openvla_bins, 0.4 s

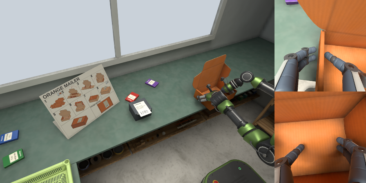R 608 19 1243, -18 39 91, 87 -37 33, 86, tips 0 -52 145, 12 50 147, -12 51 146. L 460 38 1184, -32 8 94, 87 -37 33, 21, tips 0 20 143, 12 -19 146, -12 -18 145. Base. Camera 1685, 0 -73 -68

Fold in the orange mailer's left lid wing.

128 128 128 128 128 128 169 128 128 128 128 128 128 128 128 128 107 107 88 98 159 96 50 128 123 128 128 132 128 128 132 128 128 128 128
